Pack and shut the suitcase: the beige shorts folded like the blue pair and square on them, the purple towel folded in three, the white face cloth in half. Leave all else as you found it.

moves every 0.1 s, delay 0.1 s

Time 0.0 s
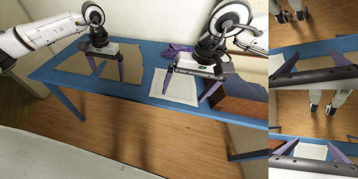C550 R546584311500600500404500527128e607530268 L467592346500600500404500527128e402537309 E516550

hold
E491498
E467492
E435484
E403476
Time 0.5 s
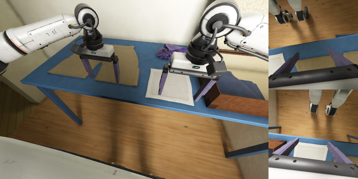C549 R536585315500600500401500515128e602531280 L453592340500600500401500515128e394538297 E509549

E380470
E369467
E374468
E393473
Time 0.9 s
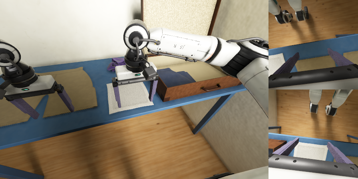C541 R487587321500600500408500462128e561533324 L403595299500600500407500462128e374541231 E478541

E425481
hold
hold
hold
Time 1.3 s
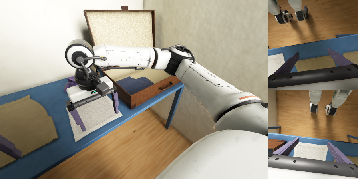C537 R464589314500600500420500440128e535535336 L388596272500600500420500440128e378542199 E463537

hold
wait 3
E507503
E529512
E562524
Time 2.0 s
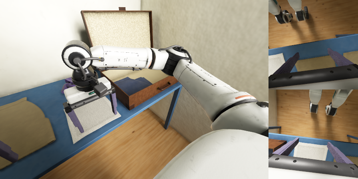C538 R465589314500600500420500441128e536535336 L389596273500600500419500441128e377542200 E464538

E592536
E609542
E607542
E586533
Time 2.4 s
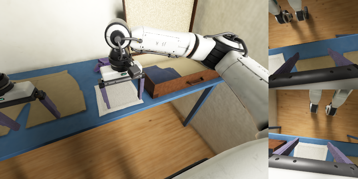C546 R500586322500600500403500475128e574531315 L414593313500600500403500476128e376539250 E486546

E553520
hold
hold
hold
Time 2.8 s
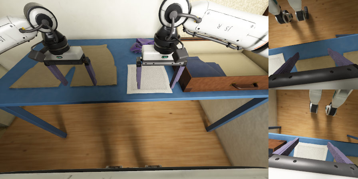C551 R522584321500600500400500499128e592530297 L437591332500600500400500499128e384537280 E500551

hold
hold
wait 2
B501500505
B501500514
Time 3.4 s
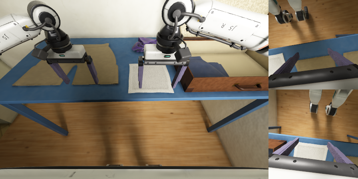C552 R523584321500600500400500500128e593530296 L437591333500600500400500500128e384537280 E500552

B502500523
R499500500 B503500532
L499500500 B504500540
B505500548
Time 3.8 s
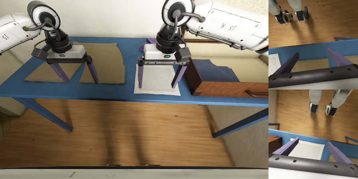C552 R523584321500600500400500499128e592530296 L437591333500600500400500500128e384537280 E500552

R499500500 L499500499 B505500555
B506501561
B507501566
B507500571
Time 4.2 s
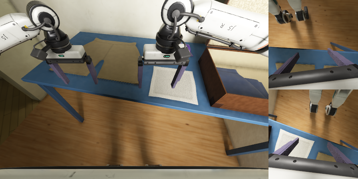C552 R523584321500600500400500499128e592530296 L437591333500600500400500500128e384537280 E500552

B507500575
B507501577
L499500500 B508501579
R499500500 B508500579
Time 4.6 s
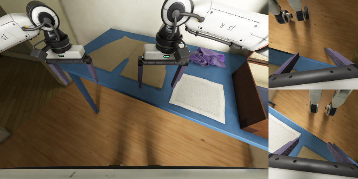C552 R523584321500600500400500500128e592530296 L437591332500600500400500500128e384537280 E500552

B507500579
B507501577
B507501574
B507500571
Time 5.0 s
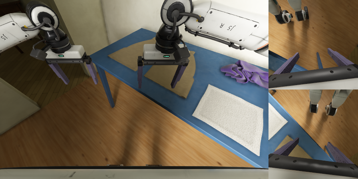C552 R522584321500600500400500500128e592530296 L437591332500600500400500500128e384537280 E500552

B507500566
B506500560
B505501554
R501500500 L501500500 B505501547
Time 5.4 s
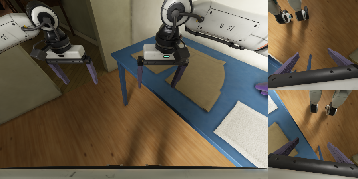C552 R522584321500600500400500500128e592530296 L437591332500600500400500500128e384537280 E500552

B504500539
R501500500 B503500531
B502500523
L500500500 B501500514
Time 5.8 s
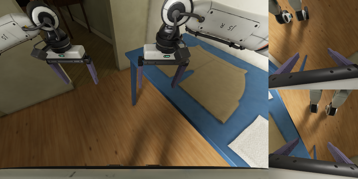C552 R523584321500600500400500500128e592530296 L437591333500600500400500500128e384537280 E500552

R501500500 L501500501 B501500505
B507500500
B518500499
B531500500
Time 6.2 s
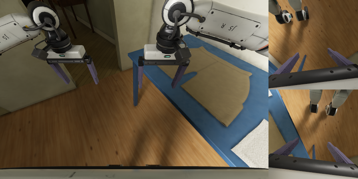C551 R523583321500600500400500499128e593530297 L437591333500600501400500500128e385537281 E500551

B541500500
B550500500
B557500500
B561500500
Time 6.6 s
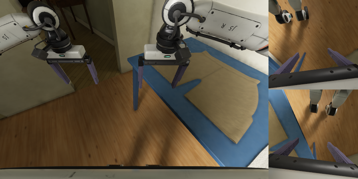C551 R523584321500600500400500500128e593530297 L437591333500600500400500500128e385537281 E500552

B562500500
B562500500
B559500500
B554500500
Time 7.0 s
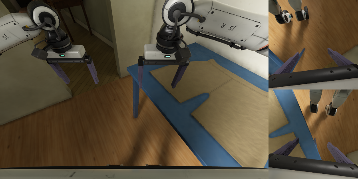C552 R523584321500600500400500500128e593530296 L437591333500600500400500500128e385537280 E500552

B546500500
B537500500
B527500500
B515500500
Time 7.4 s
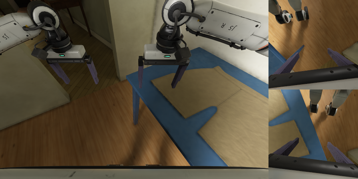C552 R523584321500600500400500500128e593530296 L437591333500600500400500500128e385537280 E500552

B505500498
B502500490
B505500479
B509499467
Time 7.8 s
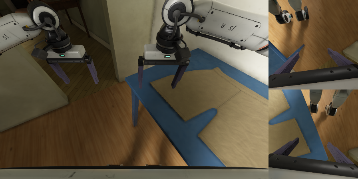C551 R523584321500600500400500499128e593530297 L437591333500600500400500500128e385537281 E500552

R501501501 L501501501 B513499456
L502500500 B515499446
R501500500 B517499438
B519499432
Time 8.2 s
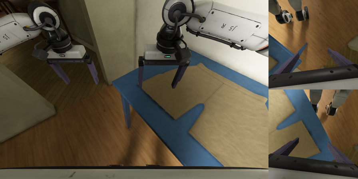C552 R523584321500600500400500500128e593530296 L437591333500600500400500500128e385537281 E500552

B520499428
L501500501 B521499426
B521499426
B520499428
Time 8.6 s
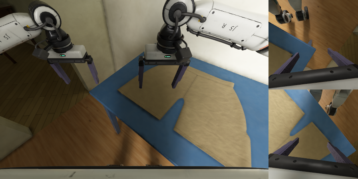C552 R523584321500600500400500500128e593530296 L438591333500600500400500500128e385537281 E500552

B518499432
B517499437
B515499445
L499500500 B512499455
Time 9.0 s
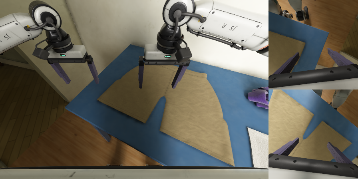C552 R523584321500600500400500500128e593530296 L438591333500600500400500500128e385537281 E500552

B509499466
L499499499 B506500477
R499500500 L499500499 B503500489
L498500499
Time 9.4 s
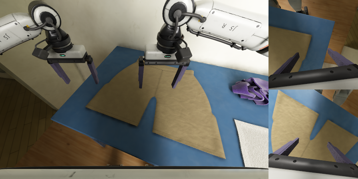C552 R523584321500600500400500500128e593530296 L437591333500600500400500500128e385537280 E500552

hold
hold
hold
R499501505500504502500 L500501499
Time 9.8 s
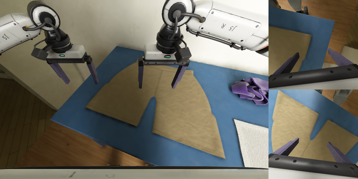C552 R523584321500600500400500500128e593530296 L437591333500600500400500500128e385537280 E500552

R498502509499508504495 L500502498500501500495
R498504513499512505500 L501503498
R498505516499515506491 L501504498500502500491
R498505518499516507500 L501504497500502500500
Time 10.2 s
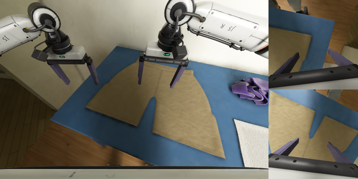C552 R522585326492600499402493517119e594532296 L437592332500600500400500502119e384537280 E500552

R497504518500516507497 L501504497500502500497
R497504518500515507500 L501504497
R497505518499515507497 L501504496500501500496
R497505518499516507500 L501504497500502500500
